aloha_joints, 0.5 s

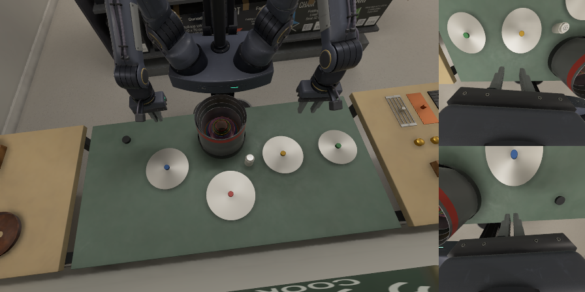R joints -44 24 -53 120 -1 42 -13, 370 -237 184, 0 0 -100, 13 -99 0, 7. L joints -46 19 -63 112 -3 54 -13, 386 293 237, 0 0 -100, 0 -100 0, 33. Torso joints 545. Base. Camera 773 17 831, -40 -3 -92, 1 100 -4
[-0.805, 0.333, -1.096, 1.947, -0.051, 0.945, -0.222, 0.30, -0.760, 0.421, -0.924, 2.100, -0.018, 0.740, -0.232, 0.06, 0.545, 0.000, 0.000, 0.000]

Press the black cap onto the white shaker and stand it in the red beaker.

[-0.778, 0.312, -1.108, 1.948, -0.070, 0.945, -0.253, 0.30, -0.279, 0.500, -0.820, 2.032, 0.075, 0.597, -0.536, 0.08, 0.545, 0.000, 0.000, 0.000]
